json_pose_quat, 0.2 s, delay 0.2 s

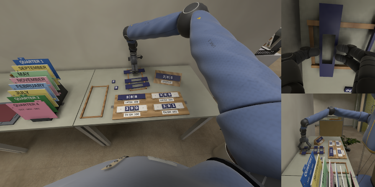R 932 73 19, 0 0 -100, -98 -18 0, 40, tips 0 -33 159, 15 30 160, -15 30 160. Base. Head 1 50. Camera 135 -1 606, 64 1 -77, 1 -100 0
{"arm": {"position": [0.932, 0.073, 0.019], "rotation": [0.000, 0.769, -0.639, -0.003], "gripper": 0.040, "thumb": [0.000, -0.033, 0.159], "index": [0.015, 0.030, 0.160], "middle": [-0.015, 0.030, 0.160]}, "base": [0.000, 0.000, 0.000], "head": [0.011, 0.866]}

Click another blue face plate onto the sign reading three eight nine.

{"arm": {"position": [0.926, 0.068, 0.051], "rotation": [0.000, 0.765, -0.644, -0.003], "gripper": 0.025, "thumb": [0.000, -0.026, 0.156], "index": [0.015, 0.025, 0.158], "middle": [-0.015, 0.025, 0.158]}}
